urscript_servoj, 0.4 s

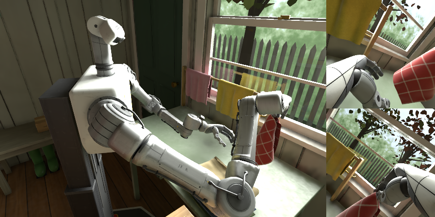R joints 52 35 -34 106 42 -59 23, 750 -54 1171, 37 29 -88, 68 56 47, 0, tips 18 48 134, 27 56 136, 7 49 133, -11 46 128. L joints 21 42 -55 105 -26 -35 149, 634 90 931, 41 -81 -43, -89 -45 0, 60, tips 12 -13 134, 25 -89 135, 7 -89 135, -11 -89 131. Torso joints 798. Base. Camera 189 -732 1598, 9 88 -46, 99 -12 -2
servoj([0.9158, 0.6109, -0.5871, 1.8488, 0.7367, -1.0217, 0.4046]) # right
rq_move(255) # right
set_thumb([0.018, 0.048, 0.134]) # right
set_index([0.027, 0.056, 0.136]) # right
set_middle([0.007, 0.049, 0.133]) # right
set_ring([-0.011, 0.046, 0.128]) # right
servoj([0.3745, 0.7257, -0.9685, 1.8360, -0.4462, -0.6065, 2.5965]) # left
rq_move(109) # left
set_thumb([0.012, -0.013, 0.134]) # left
set_index([0.025, -0.089, 0.135]) # left
set_middle([0.007, -0.089, 0.135]) # left
set_ring([-0.011, -0.089, 0.131]) # left
set_torso([0.798])
set_base([0.000, 0.000, 0.0000])

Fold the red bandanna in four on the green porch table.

servoj([0.9156, 0.6106, -0.5871, 1.8487, 0.7356, -1.0221, 0.4056]) # right
set_thumb([0.023, 0.085, 0.111]) # right
set_index([0.018, 0.030, 0.123]) # right
set_middle([0.005, 0.041, 0.129]) # right
rq_move(108) # left
set_thumb([0.013, -0.013, 0.134]) # left
set_middle([0.007, -0.088, 0.135]) # left
set_ring([-0.012, -0.089, 0.131]) # left
set_base([0.000, 0.000, -0.0004])
